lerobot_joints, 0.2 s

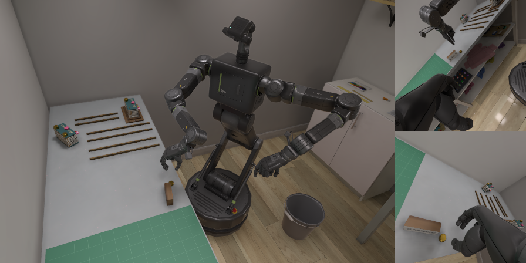R joints 76 -6 -82 58 40 -109 116, 553 6 937, 0 0 -100, 50 -86 0, 30, tips 15 24 124, 23 70 125, 7 69 126, -10 40 66, -21 39 59. L joints 43 100 -59 118 114 -42 -44, 328 378 966, 0 0 -100, -64 77 0, 52, tips 15 -1 124, 15 -93 125, 6 -44 74, -9 -40 66, -21 -39 60. Torso joints 337. Base. Camera 1196 576 1811, -66 -45 -61, -60 80 6
{"right_j1.pos": 76.1, "right_j2.pos": -5.7, "right_j3.pos": -81.7, "right_j4.pos": 57.5, "right_j5.pos": 39.8, "right_j6.pos": -108.8, "right_j7.pos": 116.3, "right_grip.pos": 32, "right_thumb_x.pos": 15.4, "right_thumb_y.pos": 24.1, "right_thumb_z.pos": 124.1, "right_index_x.pos": 23.3, "right_index_y.pos": 69.6, "right_index_z.pos": 125.4, "right_middle_x.pos": 6.6, "right_middle_y.pos": 69.5, "right_middle_z.pos": 125.5, "right_ring_x.pos": -9.5, "right_ring_y.pos": 40.2, "right_ring_z.pos": 65.7, "right_little_x.pos": -21.0, "right_little_y.pos": 39.3, "right_little_z.pos": 59.3, "left_j1.pos": 43.2, "left_j2.pos": 99.9, "left_j3.pos": -58.7, "left_j4.pos": 118.4, "left_j5.pos": 114.4, "left_j6.pos": -42.2, "left_j7.pos": -43.5, "left_grip.pos": 54, "left_thumb_x.pos": 14.7, "left_thumb_y.pos": -0.9, "left_thumb_z.pos": 124.3, "left_index_x.pos": 14.6, "left_index_y.pos": -92.6, "left_index_z.pos": 125.1, "left_middle_x.pos": 6.4, "left_middle_y.pos": -43.6, "left_middle_z.pos": 73.8, "left_ring_x.pos": -9.5, "left_ring_y.pos": -40.4, "left_ring_z.pos": 66.1, "left_little_x.pos": -21.3, "left_little_y.pos": -39.3, "left_little_z.pos": 59.7, "t1.pos": 336.8, "forward.pos": 0.0, "left.pos": 0.0, "turn_left.pos": 0.0}

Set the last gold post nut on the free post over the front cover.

{"right_j1.pos": 75.7, "right_j2.pos": -6.0, "right_j3.pos": -86.9, "right_j4.pos": 55.6, "right_j5.pos": 43.1, "right_j6.pos": -104.5, "right_j7.pos": 118.8, "right_grip.pos": 32, "right_thumb_x.pos": 15.5, "right_thumb_y.pos": 23.9, "right_thumb_z.pos": 124.1, "right_index_x.pos": 23.3, "right_index_y.pos": 69.1, "right_index_z.pos": 125.4, "right_middle_x.pos": 6.6, "right_middle_y.pos": 69.4, "right_middle_z.pos": 125.6, "right_ring_x.pos": -9.6, "right_ring_y.pos": 40.2, "right_ring_z.pos": 64.9, "right_little_x.pos": -20.8, "right_little_y.pos": 39.3, "right_little_z.pos": 59.4, "left_j1.pos": 43.2, "left_j2.pos": 99.9, "left_j3.pos": -58.7, "left_j4.pos": 118.4, "left_j5.pos": 114.4, "left_j6.pos": -42.2, "left_j7.pos": -43.6, "left_grip.pos": 55, "left_thumb_x.pos": 15.0, "left_thumb_y.pos": -0.4, "left_thumb_z.pos": 124.4, "left_index_x.pos": 14.6, "left_index_y.pos": -92.6, "left_index_z.pos": 125.1, "left_middle_x.pos": 6.4, "left_middle_y.pos": -43.6, "left_middle_z.pos": 73.9, "left_ring_x.pos": -9.5, "left_ring_y.pos": -40.4, "left_ring_z.pos": 66.2, "left_little_x.pos": -21.1, "left_little_y.pos": -39.3, "left_little_z.pos": 59.8, "t1.pos": 337.1, "forward.pos": 0.2, "left.pos": 0.0, "turn_left.pos": 0.0}
